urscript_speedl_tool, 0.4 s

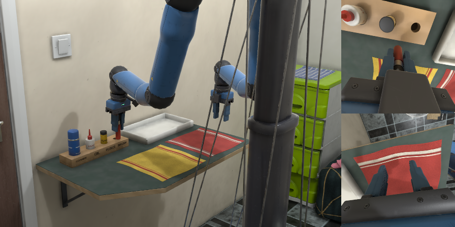R 231 656 1935, 0 100 0, 73 0 -68, 46. L -214 637 1741, -7 100 6, 65 0 76, 20. Base. Camera 1547, 0 31 95, 100 0 0

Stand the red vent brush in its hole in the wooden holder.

speedl(in_tool([0.000, 0.000, 0.000, 0.00, 0.00, 0.00]), a=5) # right
rq_move(131) # right
speedl(in_tool([0.119, 0.077, 0.033, 0.00, 0.00, 0.00]), a=5) # left
rq_move(228) # left
set_base([0.000, 0.000, 0.000])
